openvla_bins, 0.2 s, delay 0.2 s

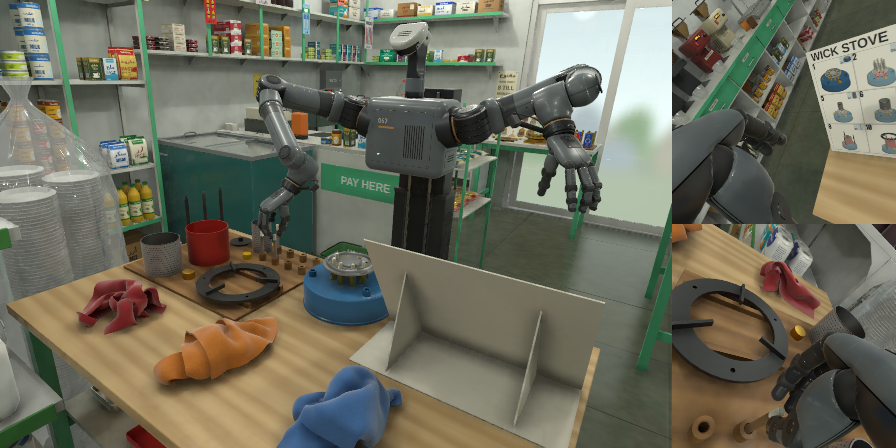R -187 28 1312, -2 94 33, -89 13 -43, 13, tips 16 32 123, 25 63 124, 6 59 125, -13 40 67. L 484 -57 935, -2 94 33, -18 -33 93, 96, tips 17 13 122, 29 -106 123, 6 -107 125, -18 -107 121. Camera 579, 2 -94 -33

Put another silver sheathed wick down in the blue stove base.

128 128 128 128 128 128 7 128 130 129 128 127 129 128 126 128 128 128 128 128 128 128 128 128 128 255 128 128 128 128 128 128 128 128 128 128 128 128
